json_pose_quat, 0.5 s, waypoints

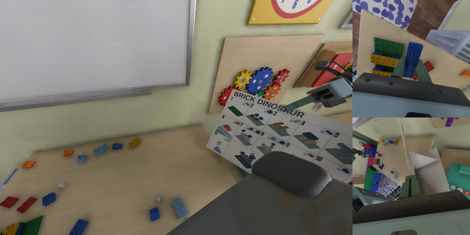R 289 -554 320, 43 59 -68, 32 -81 -50, 3. L 535 519 78, 0 0 -100, 100 -4 0, 30. Base. Camera 178 -41 564, 67 -36 -65, -47 -88 0
{"right": {"position": [0.289, -0.554, 0.320], "rotation": [0.297, -0.913, -0.090, -0.264], "gripper": 0.003}, "left": {"position": [0.535, 0.519, 0.078], "rotation": [0.000, 0.722, 0.692, -0.001], "gripper": 0.030}, "base": [0.000, 0.000, 0.000]}

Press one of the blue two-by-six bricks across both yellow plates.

{"right": {"position": [0.288, -0.553, 0.320], "rotation": [0.300, -0.912, -0.090, -0.264], "gripper": 0.000}, "left": {"gripper": 0.000}, "base": [-0.055, -0.062, 0.000]}
